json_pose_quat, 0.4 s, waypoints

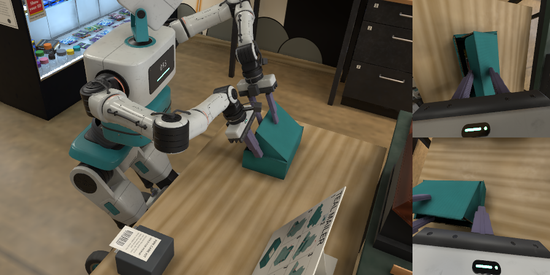R 504 -28 88, 46 18 -87, -10 -96 -25, 0. L 505 106 138, 41 -4 -91, 91 -9 41, 48. Base. Camera 647 -1099 939, -24 77 -60, 95 32 4
{"right": {"position": [0.504, -0.028, 0.088], "rotation": [0.111, -0.963, 0.081, -0.232], "gripper": 0.000}, "left": {"position": [0.505, 0.106, 0.138], "rotation": [0.157, 0.725, 0.655, 0.142], "gripper": 0.048}, "base": [0.000, 0.000, 0.000]}

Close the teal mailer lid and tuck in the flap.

{"right": {"position": [0.504, -0.029, 0.081], "rotation": [0.106, -0.964, 0.081, -0.229]}, "left": {"position": [0.495, 0.107, 0.123], "rotation": [0.190, 0.714, 0.650, 0.177], "gripper": 0.047}}
